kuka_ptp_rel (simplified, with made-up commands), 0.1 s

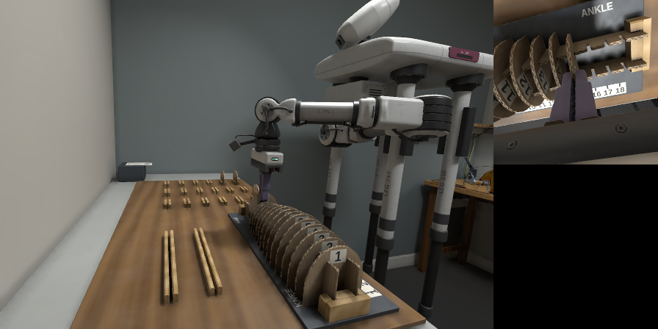R joints -90 98 86 124 81 89 -35, 593 181 102, 1 0 -100, 1 -100 0, 3. Torso joints 615. Base. Camera 842 786 286, -31 -94 -16, -95 30 5

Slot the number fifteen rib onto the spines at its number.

PTP_REL {A1 0.00, A2 -0.36, A3 0.76, A4 0.12, A5 0.73, A6 -0.44, A7 -0.05}
GRIP(0.0)
